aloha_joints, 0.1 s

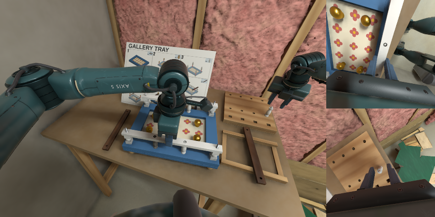R joints 95 41 -108 54 -90 68 -134, 646 -408 95, 26 -15 -95, -51 -86 0, 35. L joints 86 21 -84 108 -92 96 -8, 382 24 123, 0 0 -100, -100 8 0, 21. Torso joints 386. Base. Head 7 41. Camera 113 11 482, 75 10 -66, 13 -99 0
[1.498, 0.363, -1.460, 1.885, -1.607, 1.677, -0.138, 0.20, 1.665, 0.708, -1.892, 0.936, -1.573, 1.185, -2.343, 0.32, 0.386, 0.000, 0.000, 0.000, 0.128, 0.720]

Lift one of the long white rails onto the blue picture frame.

[1.499, 0.363, -1.460, 1.885, -1.607, 1.677, -0.138, 0.11, 1.665, 0.708, -1.892, 0.935, -1.573, 1.185, -2.343, 0.32, 0.386, 0.000, 0.000, 0.000, 0.130, 0.720]
